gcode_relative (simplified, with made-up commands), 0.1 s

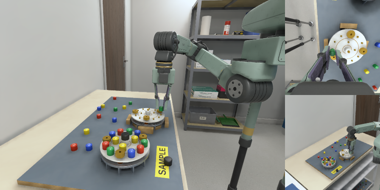R 542 11 103, 0 0 -100, 100 4 0, 17. Base. Camera 542 596 315, 13 -95 -28, -99 -14 2

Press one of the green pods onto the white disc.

G91 G1 X0.7 Y-0.8 Z-1.3 A0.0 B0.0 C0.0 S0.0
